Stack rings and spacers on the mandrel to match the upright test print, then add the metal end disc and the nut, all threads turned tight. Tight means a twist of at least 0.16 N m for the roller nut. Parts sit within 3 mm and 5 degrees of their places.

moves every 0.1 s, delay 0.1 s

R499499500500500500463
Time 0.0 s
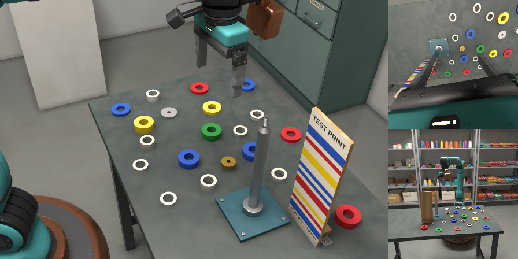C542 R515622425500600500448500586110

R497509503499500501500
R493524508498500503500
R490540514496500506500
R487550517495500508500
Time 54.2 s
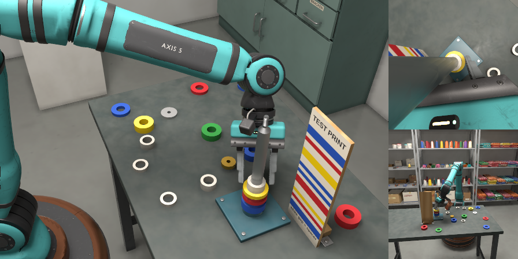C542 R537677407501589454402509515057

hold
hold
hold
R497496515500500500516
R496494529
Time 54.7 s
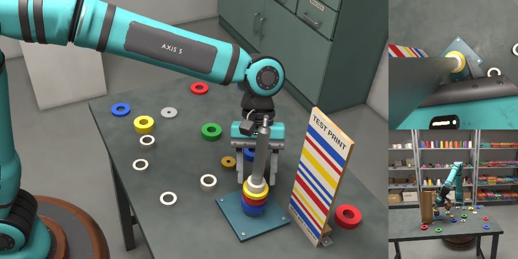C542 R537678407501589455402509515057

R499494536500500501500
R506497530
R524503522501501502500
R540508515501501502500
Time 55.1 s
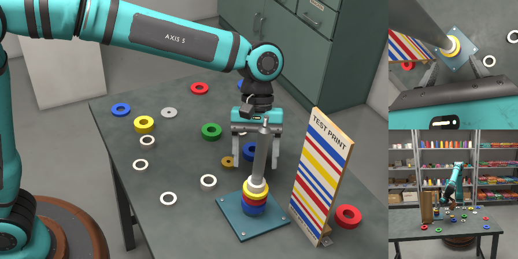C542 R539676419500589455401508515073

R553512511500501503500
R556514507
R557514500500500502500
R556514493501500502500
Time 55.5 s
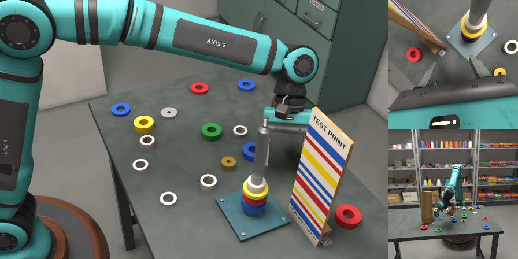C542 R558681423497589455401505516073

R554514484
R551515476500500502500
R546515467500499501500
R542515463500499502500
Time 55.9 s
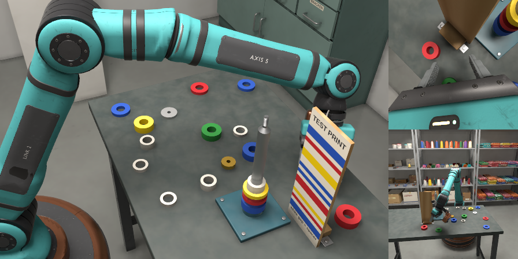C542 R578687416494590456401501517073

R534513463500499501500
R526510468
R514505480
R505501491
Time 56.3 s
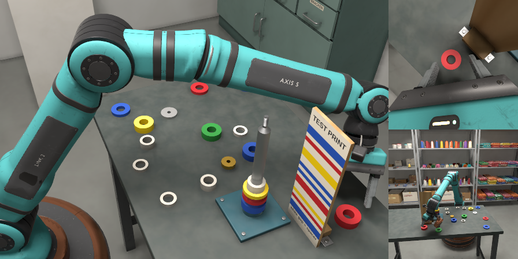C542 R591692403493590456401500516073

hold
hold
R499498501
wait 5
R499507501
R499516501
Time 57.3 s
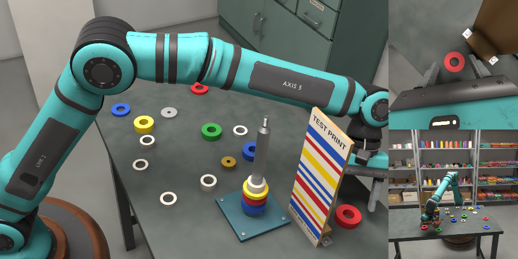C542 R592693402493590456401500515073

R499520501
R499515500
R498507500
hold
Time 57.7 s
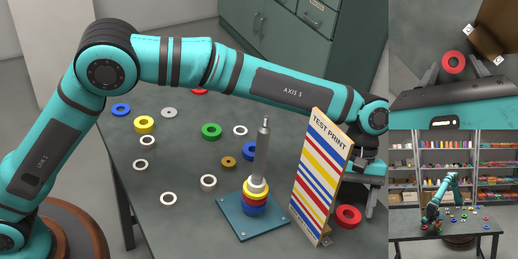C542 R592699402493589456401500515073

hold
R499498500500500500472
hold
hold
